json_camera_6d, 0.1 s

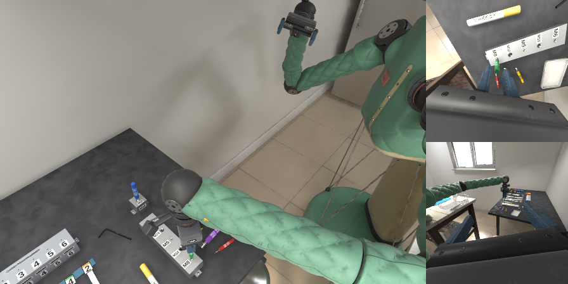R 297 -383 1052, -36 69 -63, -92 -39 10, 110. L -58 251 730, 1 73 68, -26 -65 71, 24. Camera 798, -1 -74 -68
{"right": {"position": [0.297, -0.383, 1.052], "rotation": [0.176, -0.617, -0.767, -0.916, -0.387, 0.101], "gripper": 0.110}, "left": {"position": [-0.058, 0.251, 0.730], "rotation": [-0.966, 0.182, -0.186, -0.260, -0.654, 0.710], "gripper": 0.024}}

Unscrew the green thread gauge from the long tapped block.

{"right": {"position": [0.298, -0.383, 1.053], "rotation": [0.178, -0.617, -0.766, -0.916, -0.388, 0.100], "gripper": 0.110}, "left": {"position": [-0.058, 0.263, 0.741], "rotation": [-0.966, 0.181, -0.186, -0.259, -0.654, 0.710], "gripper": 0.024}}
